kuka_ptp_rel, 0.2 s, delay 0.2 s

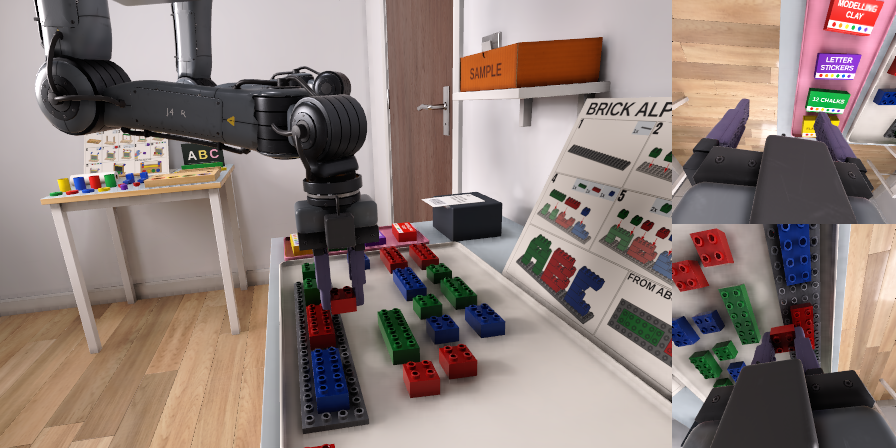R joints -14 -6 12 101 33 -84 37, 314 -332 825, 0 0 -100, -99 -12 0, 30. L joints -15 6 -21 110 3 -94 19, 319 140 881, 0 0 -100, 0 -100 0, 94. Torso joints 586. Base. Camera 323 -821 1062, -2 96 -28, 100 0 -7

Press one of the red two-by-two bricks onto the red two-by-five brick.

R: PTP_REL {A1 -1.21, A2 -0.87, A3 -0.35, A4 0.24, A5 0.05, A6 1.25, A7 -0.04}
R: GRIP(16.3)
L: PTP_REL {A1 -0.12, A2 0.04, A3 -0.04, A4 0.07, A5 0.01, A6 0.03, A7 0.04}
